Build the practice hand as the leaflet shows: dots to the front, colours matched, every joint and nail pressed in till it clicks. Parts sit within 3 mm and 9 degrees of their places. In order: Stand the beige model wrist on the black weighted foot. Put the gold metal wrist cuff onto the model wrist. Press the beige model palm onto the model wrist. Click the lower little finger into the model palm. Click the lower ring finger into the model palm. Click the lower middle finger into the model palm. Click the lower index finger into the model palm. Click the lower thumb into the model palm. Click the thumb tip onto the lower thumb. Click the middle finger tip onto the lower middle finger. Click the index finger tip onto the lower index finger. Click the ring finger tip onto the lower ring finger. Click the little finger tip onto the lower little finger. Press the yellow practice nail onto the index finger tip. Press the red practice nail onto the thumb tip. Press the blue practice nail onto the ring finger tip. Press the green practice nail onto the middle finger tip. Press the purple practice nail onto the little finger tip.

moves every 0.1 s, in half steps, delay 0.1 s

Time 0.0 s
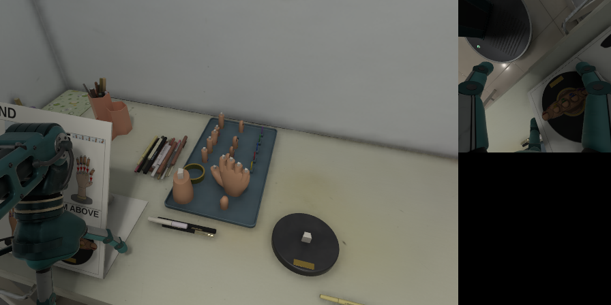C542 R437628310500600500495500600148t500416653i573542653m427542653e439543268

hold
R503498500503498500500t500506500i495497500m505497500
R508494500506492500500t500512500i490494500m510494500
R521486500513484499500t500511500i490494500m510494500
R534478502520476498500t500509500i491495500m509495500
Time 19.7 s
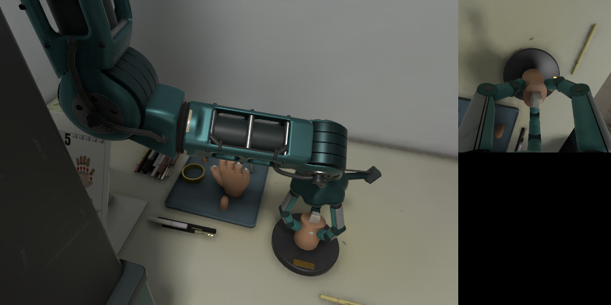C542 R546621332508599492455496411036t500474651i523513651m477513651e470545324

R498524499i462476470m538476471
R500528500t500533481m540477470
R500530500
R504502500
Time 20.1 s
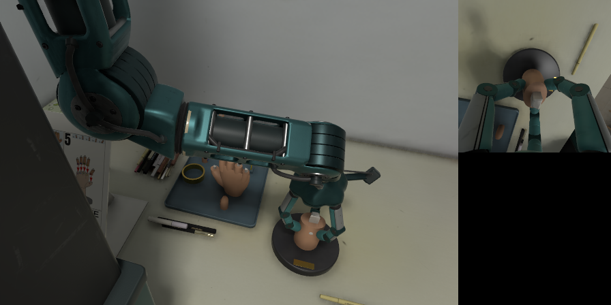C542 R546621332509599492455497411036t500474651i523513650m477513651e471545324

R503500499
hold
hold
hold
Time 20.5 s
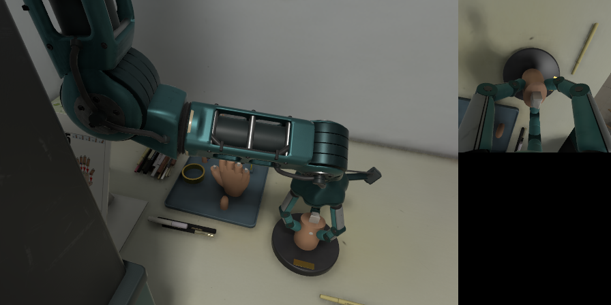C542 R546621332507599492455496411036t500474651i523513650m477513651e470546324

hold
R502500501
hold
hold
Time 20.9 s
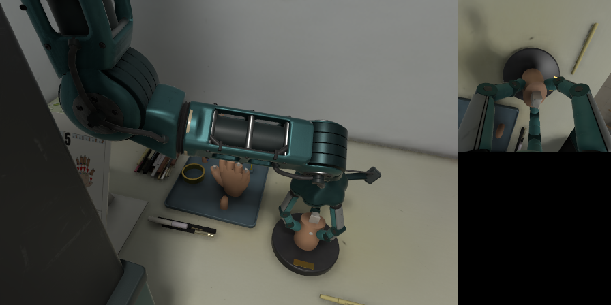C542 R546621332508599491455496411036t500474651i523513651m477513651e470545324

hold
Rt500529485i466480477m535480476
Rt500513495i484491493m517490493
Rt500499500i500500501m500500501
Rt500499500m499500500
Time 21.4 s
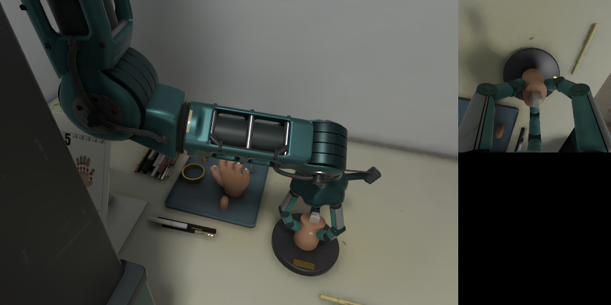C542 R546621332508599491455496411037t500474651i523513651m477513651e470545324

Rt500499500i501500500m499500500
Rt500499499i501501499m499500499
Rt500496499i503502499m497502499
Rt500489500i509505500m492505500
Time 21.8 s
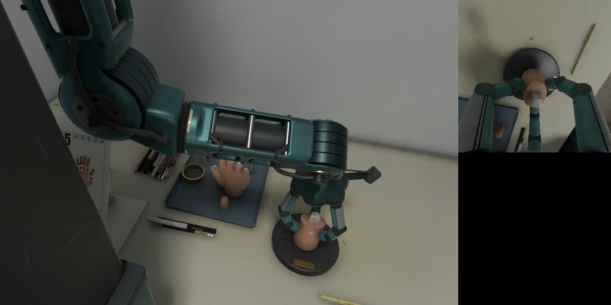C542 R546621332508599491455496411042t500471651i525515651m474515652e470545324

Rt500491502m490506501
Ri506503501m494504501
hold
hold
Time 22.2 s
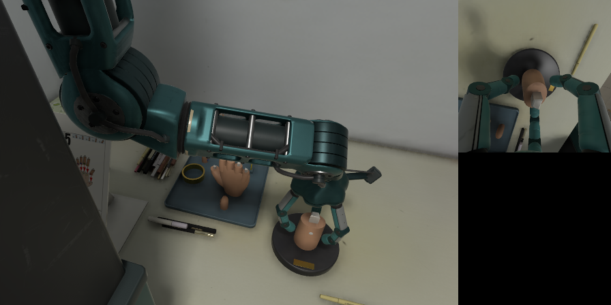C542 R547621332508599491455496411062t500461653i534519652m466520652e470545324

hold
R498492499
R498482499
R498464499
R498450499
R492450507501494503500
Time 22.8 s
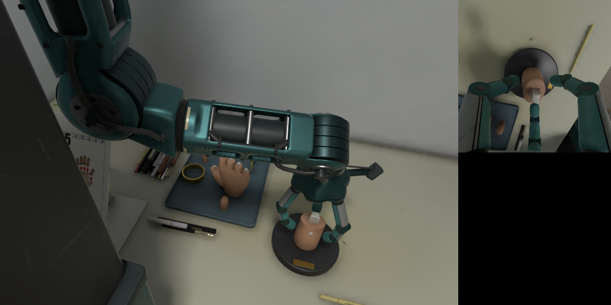C542 R546617332508599491455496411062t500461653i534519652m466520652e469545324

R481460517500484504500
R466470531500470504500
R452478544500458504500
R438484557501448507500
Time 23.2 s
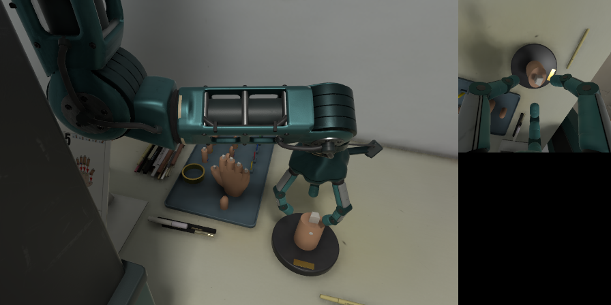C542 R543608335507599492465495406062t500461653i534519652m466520652e466545324

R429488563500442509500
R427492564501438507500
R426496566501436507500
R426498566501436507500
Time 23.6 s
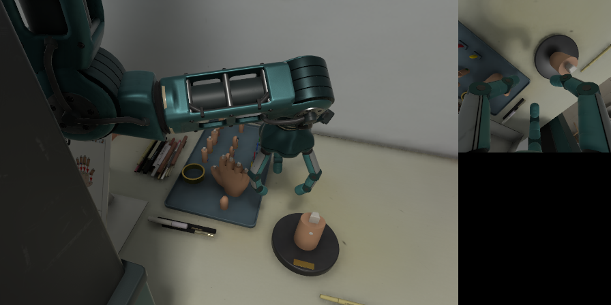C542 R529605348505600494505494400062t500461653i534519652m466520652e461545323

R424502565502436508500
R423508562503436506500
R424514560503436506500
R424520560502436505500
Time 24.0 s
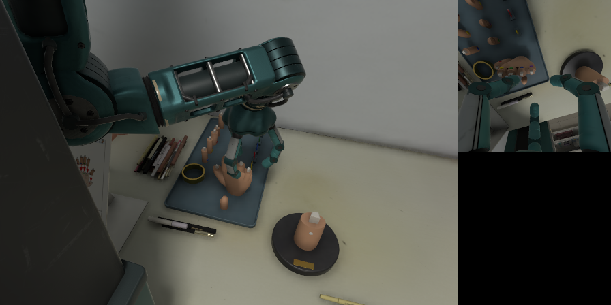C542 R513605361504600496549495413062t500461653i534519652m466520652e459545321

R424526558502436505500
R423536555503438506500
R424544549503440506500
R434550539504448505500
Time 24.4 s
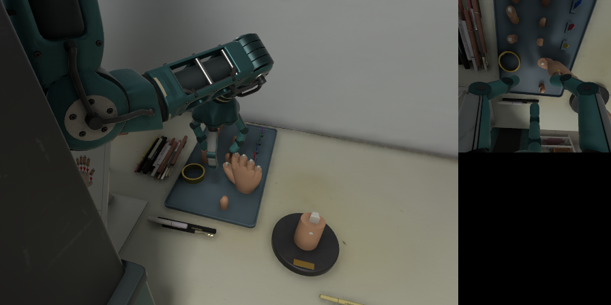C542 R497611373502600498583497444062t500461653i534519652m466520652e462545319

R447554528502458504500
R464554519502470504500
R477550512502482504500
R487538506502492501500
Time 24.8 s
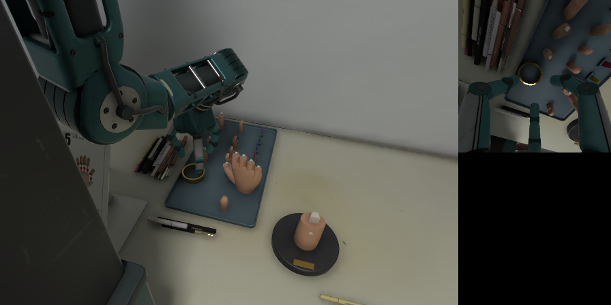C542 R485622379500600499596499472062t500461653i534519652m466520652e466545322

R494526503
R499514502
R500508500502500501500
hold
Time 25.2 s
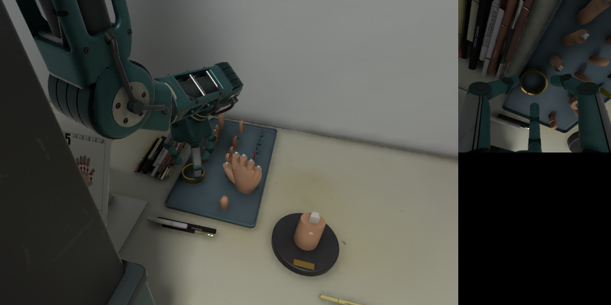C542 R484628380500600499597500476062t500461653i534519652m466520652e468545324

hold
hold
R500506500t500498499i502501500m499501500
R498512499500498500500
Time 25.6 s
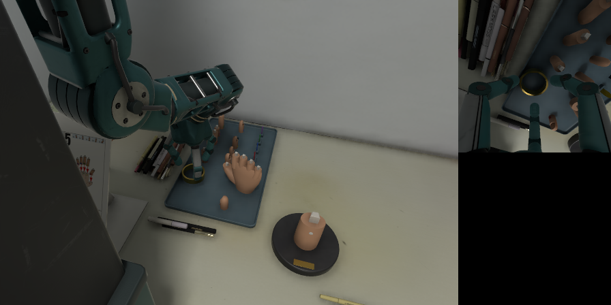C542 R484628380500600500597500476062t500461653i534519652m466520652e468545324

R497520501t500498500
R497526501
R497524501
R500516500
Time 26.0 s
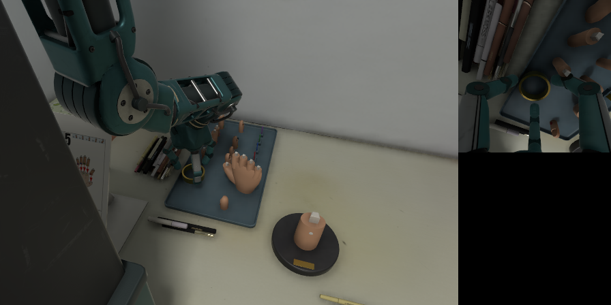C542 R483633380499600500597500477065t500459652i535520652m465520652e469545326

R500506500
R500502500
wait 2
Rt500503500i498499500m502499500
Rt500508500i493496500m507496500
